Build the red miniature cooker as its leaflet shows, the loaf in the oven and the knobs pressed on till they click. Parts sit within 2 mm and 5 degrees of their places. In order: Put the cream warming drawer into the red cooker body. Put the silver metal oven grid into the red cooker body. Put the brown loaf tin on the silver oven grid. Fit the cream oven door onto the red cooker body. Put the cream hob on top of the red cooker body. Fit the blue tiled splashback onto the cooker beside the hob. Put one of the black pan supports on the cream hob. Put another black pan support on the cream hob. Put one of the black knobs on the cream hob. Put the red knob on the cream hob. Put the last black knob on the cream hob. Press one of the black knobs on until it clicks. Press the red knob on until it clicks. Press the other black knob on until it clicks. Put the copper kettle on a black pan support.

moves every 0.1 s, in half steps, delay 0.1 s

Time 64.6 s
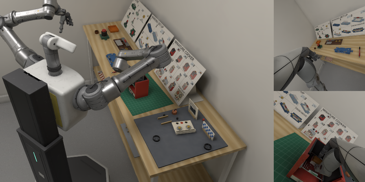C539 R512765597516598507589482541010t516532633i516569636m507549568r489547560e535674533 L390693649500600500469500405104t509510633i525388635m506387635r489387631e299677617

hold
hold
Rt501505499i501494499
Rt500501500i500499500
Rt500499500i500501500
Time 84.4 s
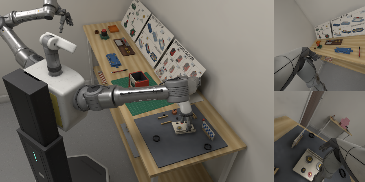C539 R579772512499600500517500402103t509490633i525611635m507613635r489544571e549679468 L390693649500600500469500405104t509510633i525388635m506387635r489387631e299677617

hold
hold
hold
R498498501
R497498504
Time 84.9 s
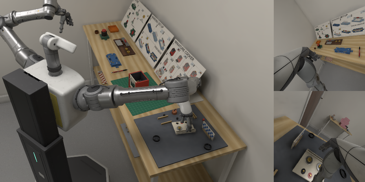C539 R579772511500600500517500401103t509490633i525611635m507613635r489544571e549679468 L390693649500600500469500405104t509510633i525388635m506387635r489387631e299677617

hold
hold
hold
R497510499
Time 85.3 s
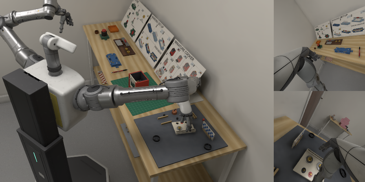C539 R579772512500600500517500402103t509490633i525611635m507613635r489544571e549679468 L390693649500600500469500405104t509510633i525388635m506387635r489387631e299677617

R497522499e503504514
R499526498
R499524498502498499500
R499522498
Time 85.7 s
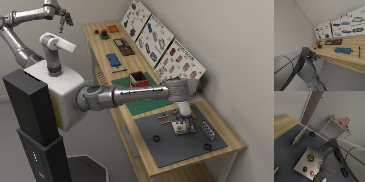C539 R579776512500600500517500402103t509490633i525611635m507613635r489544571e550680470 L390693649500600500469500405104t509510633i525388635m506387635r489387631e299677617

R499518498
R499516498
R497512499
R497506499
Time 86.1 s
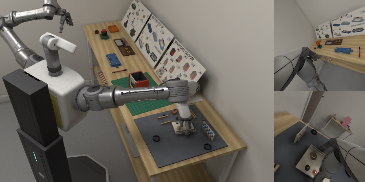C539 R579781512500600500518500402103t509490633i525611635m507613635r489544571e550682471 L390693649500600500469500405104t509510633i525388635m506387635r489387631e299677617

hold
hold
Rt500503501i500499500m500498500
Rt501506501i500496500m500495500
Rt501509501i500494500m500492500
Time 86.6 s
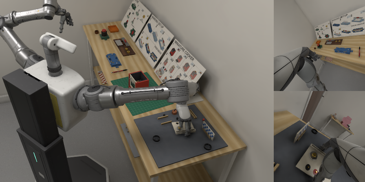C539 R579782512500600500518500402103t509490633i525610636m507612635r489544571e550683472 L390693649500600500469500405104t509510633i525388635m506387635r489387631e299677617

Rt502510500i501499499m500490500
Rt500501500i500505498m500499500
Rt499505502i500501501m500499501r500500498
Rt499513503i500497502m500495501r500500497
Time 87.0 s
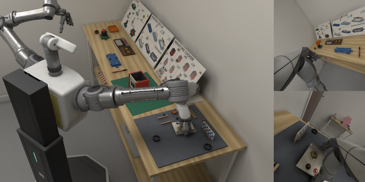C539 R579782512500600500518500402093t510497634i526607635m507606635r489544571e550683472 L390693649500600500469500405104t509510633i525388635m506387635r489387631e299677617

Rt499516502i500493502m500493500r500500497
R499498498t499515501m500491500r500500497
R499492498t499514501r500500497
R499482498t499514501i499494501m500491500r500500497
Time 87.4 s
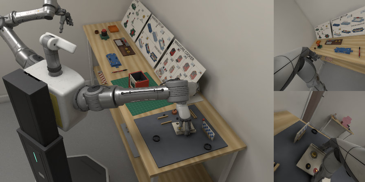C539 R579782512500600500518500402091t510499635i526607636m507606636r489544568e550683472 L390693649500600500469500405104t509510633i525388635m506387635r489387631e299677617

R499472498t499514501r500500497
R497470499t499514501m500490500r500501497
R497472499t499514501i500495501m500491500r500501497
R498478501t498514501r500501497
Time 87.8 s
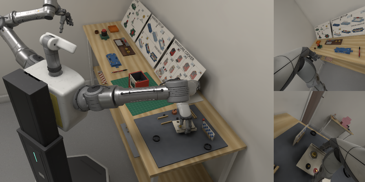C539 R579777512500600501518500402090t510499635i525606636m507606636r489544564e550681470 L390693649500600500469500405104t509510633i525388635m506387635r489387631e299677617

R499486498t498514501r500501498
R499494498t498514501r500501498
Rt498514501r500502499
Rt498515501m500490500
